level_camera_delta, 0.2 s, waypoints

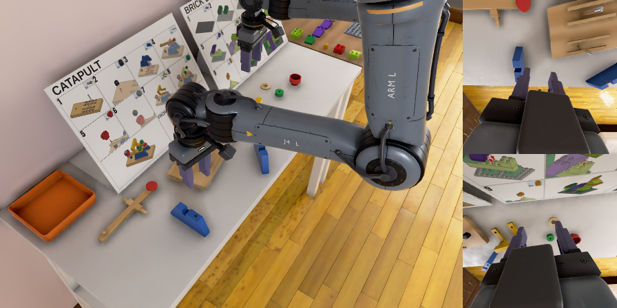R 65 675 1009, 0 100 0, 50 0 87, 60. L -76 677 557, 0 100 0, 70 0 71, 40. Base. Camera 782, 0 73 68, 100 -1 0

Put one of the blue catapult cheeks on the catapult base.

R499499500 L490524438499486501500 B500500500
